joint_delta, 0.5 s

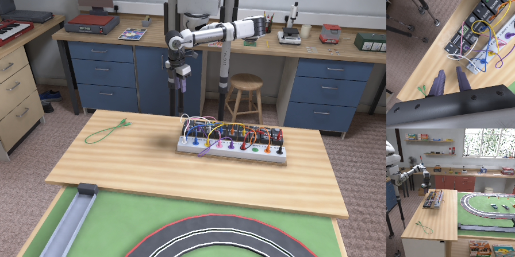R joints -59 108 83 124 67 93 153, 602 -16 249, -12 9 -99, 61 79 0, 28. Torso joints 672. Base. Camera 1780 203 890, -80 -11 -58, -15 99 2

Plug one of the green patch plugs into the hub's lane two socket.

R850481652312448567442500 B500500500
